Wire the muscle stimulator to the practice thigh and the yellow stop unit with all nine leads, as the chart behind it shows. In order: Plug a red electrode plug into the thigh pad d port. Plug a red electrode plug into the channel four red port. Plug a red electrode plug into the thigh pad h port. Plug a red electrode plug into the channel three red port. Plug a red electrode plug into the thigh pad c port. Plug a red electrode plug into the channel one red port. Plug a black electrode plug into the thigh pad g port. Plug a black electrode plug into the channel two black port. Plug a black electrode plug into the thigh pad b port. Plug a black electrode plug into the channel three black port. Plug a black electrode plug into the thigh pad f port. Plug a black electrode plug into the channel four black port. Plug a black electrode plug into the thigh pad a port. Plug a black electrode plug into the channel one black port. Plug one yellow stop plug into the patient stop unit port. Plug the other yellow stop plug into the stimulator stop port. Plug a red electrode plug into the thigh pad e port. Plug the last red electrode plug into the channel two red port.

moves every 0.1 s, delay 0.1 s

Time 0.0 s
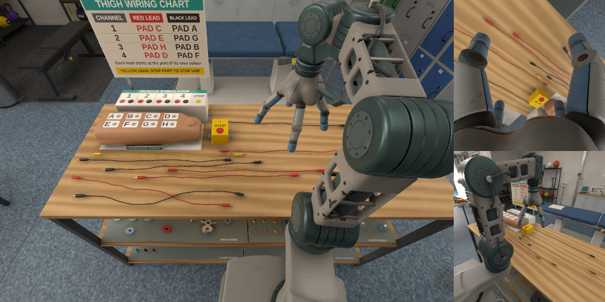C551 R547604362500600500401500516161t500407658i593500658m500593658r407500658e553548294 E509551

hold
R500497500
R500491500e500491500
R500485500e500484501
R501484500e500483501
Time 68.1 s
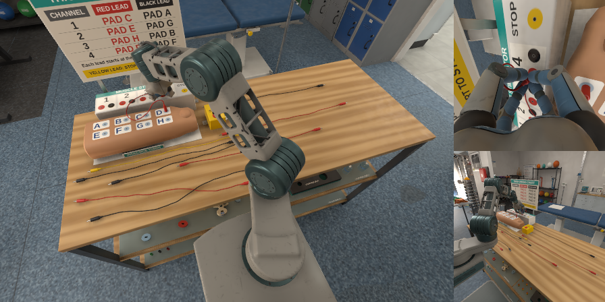C556 R434644422484585550450537422008t500484656i510500655m500510656r484500656e494566343 E482556

hold
R500501500t500510495i485500492m500485491r516500492
R500502501t500511494i483500490m500482489r519500490
R500503502t500513493i480500487m500479487r521500488
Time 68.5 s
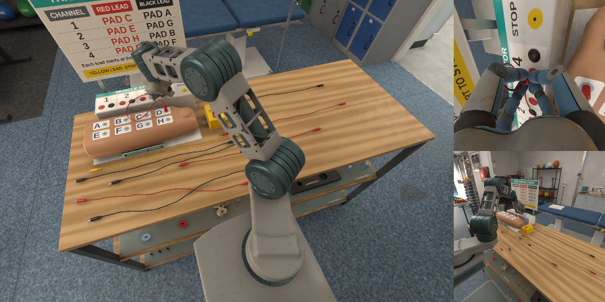C556 R434644422484585551450537422007t500484656i510500655m500510656r484500656e493566343 E482556

R499505503t500514492i479500486m500478485r523500486
R499506502m500478486
R500507502
R500508502r522499487
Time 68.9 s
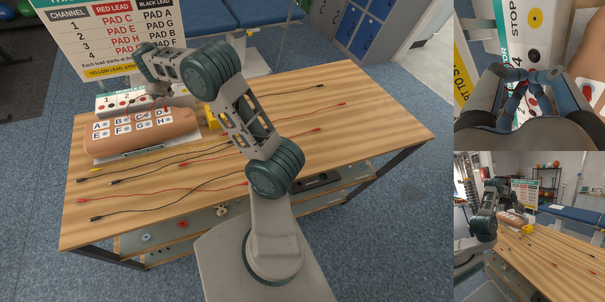C556 R434645423484585551450537422007t500484655i509500655m500510655r484500656e493566344 E482556

R500509502500500499500
R500510502
R500510502
hold
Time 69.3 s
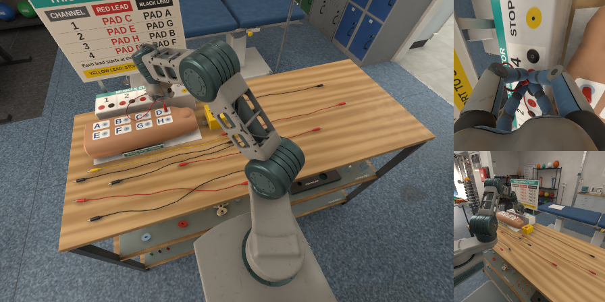C556 R434646423484585551450538422007t500484655i510500655m500510655r484500656e492567344 E482556

hold
R500504502
R500501502e502504501
R500499502
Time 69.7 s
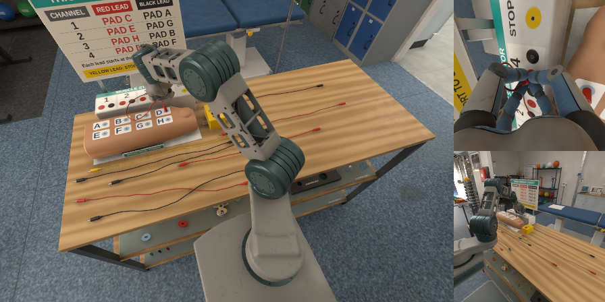C556 R434646423484585551450538422007t500484655i510500655m500510655r484500656e492567344 E482556

hold
R500499502
Rt500513493i478499485m499478485r522499486
Ri478499485m499478485r522499486
Ri478499485m499478485r522499486
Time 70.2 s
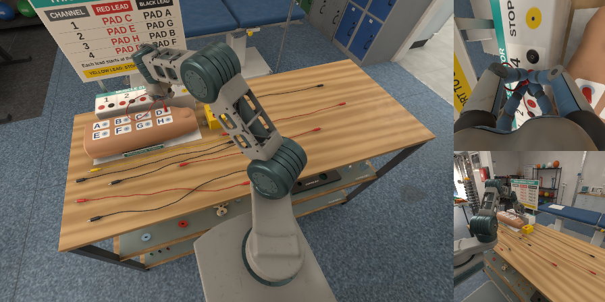C556 R434646423485585550451537421007t500484655i510500655m500510655r484500656e493568344 E482556

Rt500510495i483499489m499483489r517499490
Rt500503498i494500497m500494497r506500497
R500500502t500499500i501500500m500501500r499500500
Rt500497500i503500500m500503500r497500500
Rt500496500i505500500m500505500r495500500
Rt500492500i513500501m500514501r492500500
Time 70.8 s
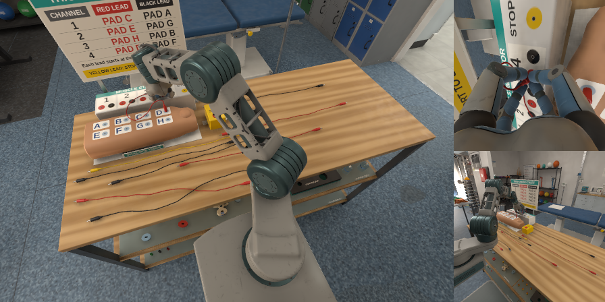C556 R434646423484585550450537422011t500482656i511500655m500512656r482500657e493568344 E482556

Rt500494501i515500502m500516502r494500501
Ri510500502m500511501
Rt500499501m500508502
R500501499i504500502m500506502
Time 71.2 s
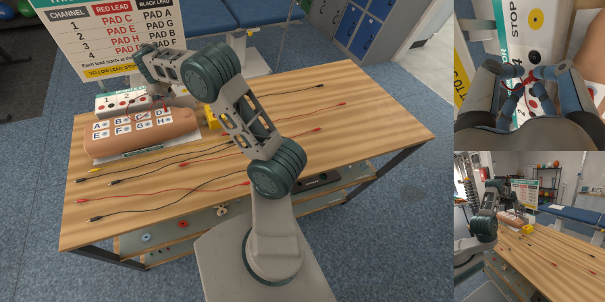C556 R434646423484585551450538422030t500475657i523500656m500523656r475500657e493568344 E482556

R500500498i505500502
R501498497i505500502m500506502
R501497496m500505502
R501497498m500504502
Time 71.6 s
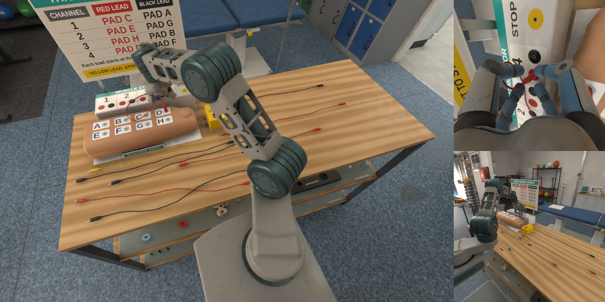C556 R434645423484585551450538422033t500475657i526500657m500526657r475500657e493567343 E482556

R500499499i499500500m500499500
R500500500m500497499
Rm500496499
R500497499t500498500i500500499m500499499r498500500
R501482496i501500500
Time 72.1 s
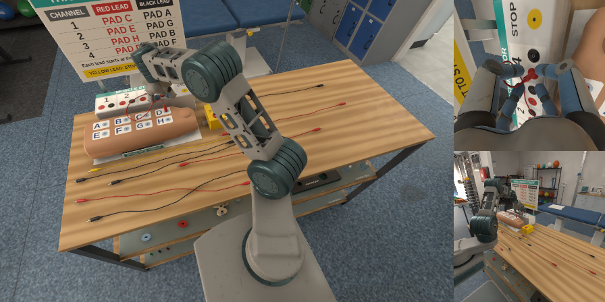C556 R434644422484585551450538422034t500475657i526500658m500527658r475500657e494567343 E482556

R504466492i501500500m500501500
R512456491500502500500
R521455492500504500500
R532461495500507499500
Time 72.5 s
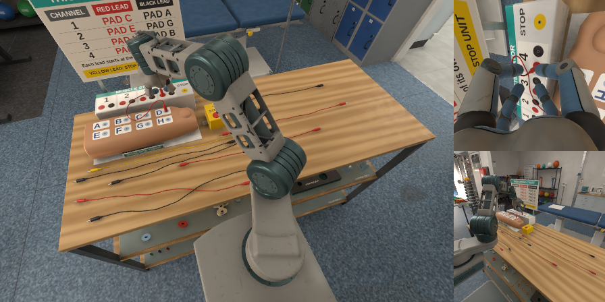C556 R437632419485585551450538422036t500473657i527500658m500527657r473500657e497561339 E482556

R543469499501510499500
R549478502501512499500
R553486503501513499500
R554491505502513499500
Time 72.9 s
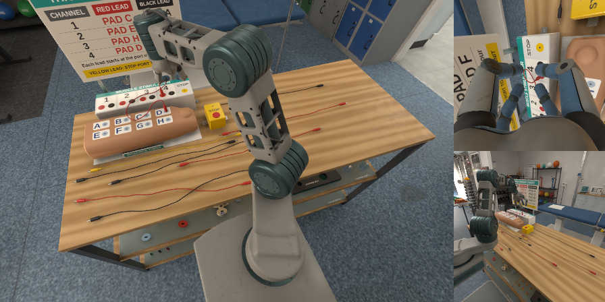C556 R453618418492584554440539430036t500473657i527500658m500527657r473500657e507555334 E482556

R554495506502513499500
R555498507502513499500
R555499507503513499500
R554500506503513499500
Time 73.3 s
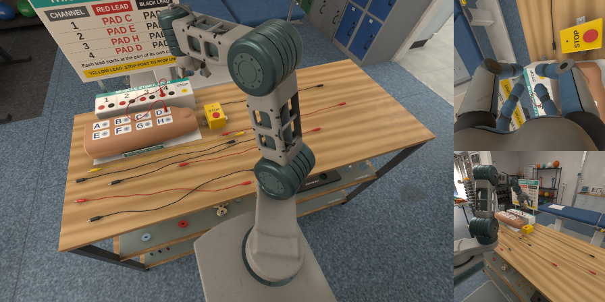C556 R477615421503582557428541444036t500473657i527500658m500527657r473500657e518551330 E482556

R554502506502513499500
R554503507502513499500e520500500
R554504507502513499500
R554504507502512499500
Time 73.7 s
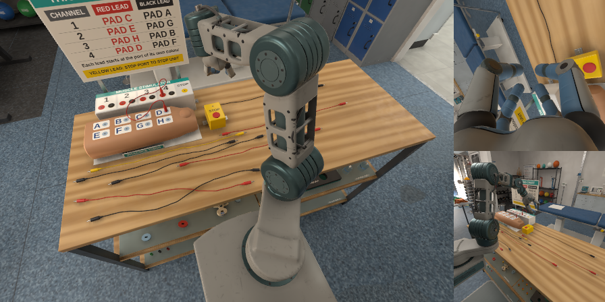C556 R501616424515580558420544460036t500473657i527500658m500527657r473500657e527550329 E482556

R553505507501512499500
R553506507501512499500
R554507506502512499500
R553508506502512499500
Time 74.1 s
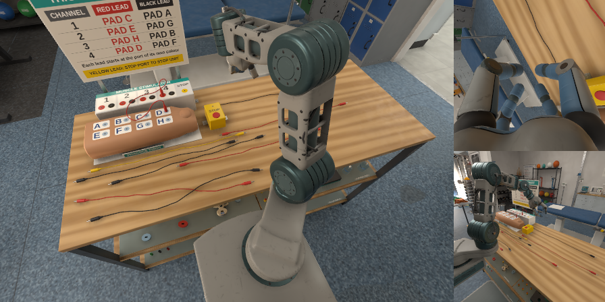C556 R525618427526578556414546477036t500473657i527500658m500527657r473500657e534550329 E482556

R553508507502512499500
R553508507501511498500
R553508506501511498500
R552509506502512498500
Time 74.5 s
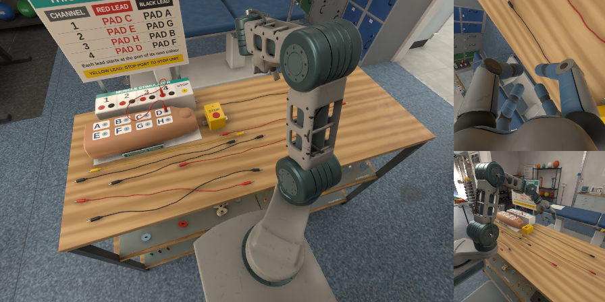C556 R548622429537577553412547493036t500473657i527500658m500527657r473500657e539551331 E482556

R553510507503512498500
R553510507502511498500
R553511506502511497500
R552512507503512497500e513513518
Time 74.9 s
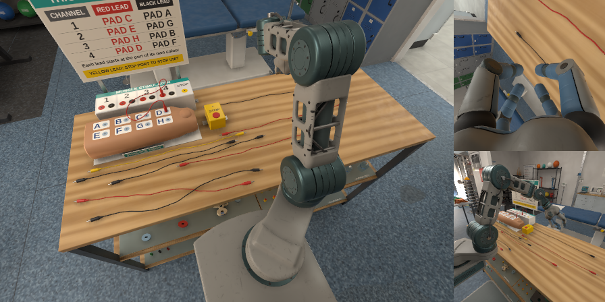C556 R571626432548574547414550509036t500473657i527500658m500527657r473500657e544553337 E482556

R551514507503511497500
R551515506503511497500
R551516506503511496500
R549519507504511496500
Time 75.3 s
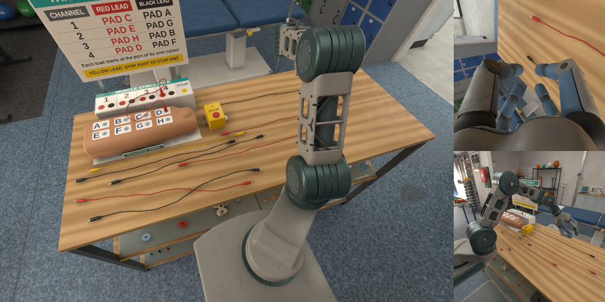C556 R594631435558570541419552525036t500473657i527500658m500527657r473500657e550559346 E482556

R548523507504511496500
R546527507504511496500
R542532507504511496500
R533539506504510496500
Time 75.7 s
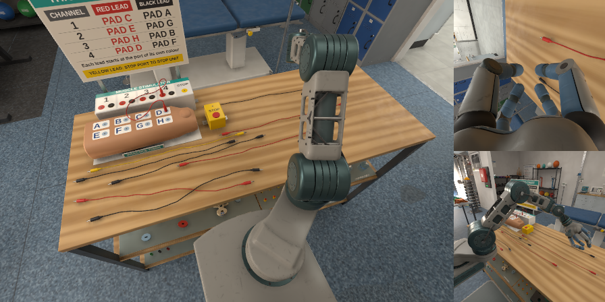C556 R618643438569565532429555543036t500473657i527500658m500527657r473500657e557572360 E482556

R524544505503508497500
R513541504502506497500
R505534502501505498500
R500519502
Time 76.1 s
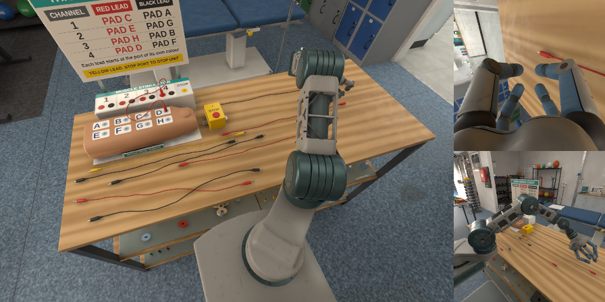C556 R628658439575561526436556552036t500473657i527500658m500527657r473500657e559584367 E482556

R499506501
hold
hold
hold
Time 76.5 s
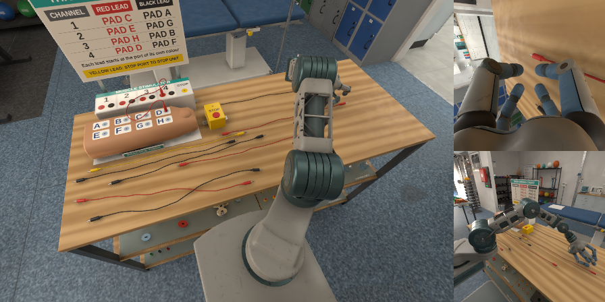C556 R628663439576560525438556554036t500473657i527500658m500527657r473500657e558588370 E482556

hold
R512502494
R522504489
R524508489
R515510493
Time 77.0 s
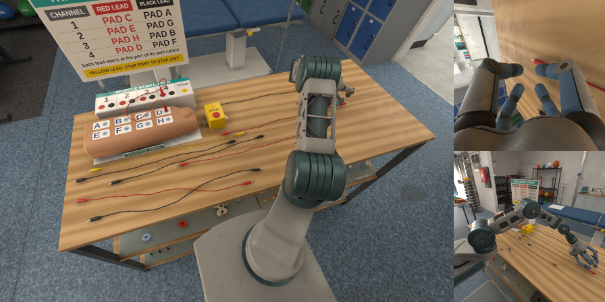C556 R633664437576560525438556554036t500473657i527500658m500527657r473500657e562588369 E482556

R507511497
R503510498e505508499
R501508499
R500506500
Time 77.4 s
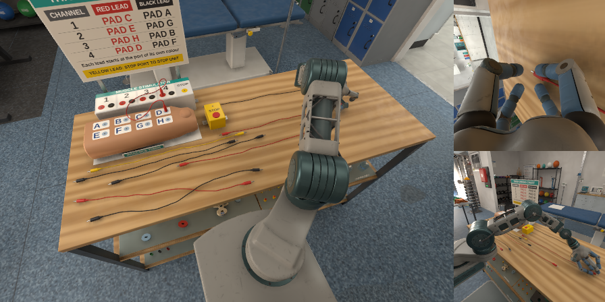C556 R637668435576560525437556554036t500473657i527500658m500527657r473500657e565590368 E482556

R499505501
R499508500t500504500i495500500m500496500r504500500
R500509500
R500510500t500504500i497500501m500498501r504500500
